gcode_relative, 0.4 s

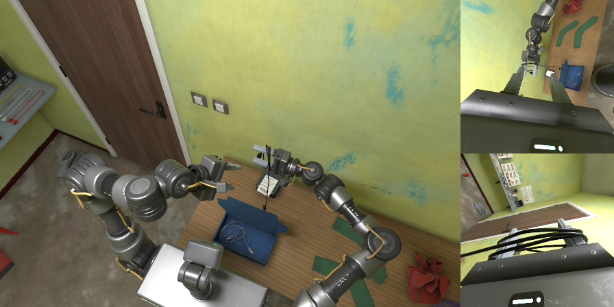R 545 21 737, 0 100 0, 0 0 100, 79. L 324 9 958, 59 -43 -69, -73 8 -68, 51. Base. Camera -61 -196 1793, 46 25 -85, 41 -91 -5

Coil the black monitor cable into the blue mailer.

T1 G91 G1 X-10.7 Y0.6 Z36.1 A0.0 B0.0 C0.0 S79.8
T2 G91 G1 X10.1 Y12.4 Z-31.5 A-29.5 B22.8 C-8.8 S54.1
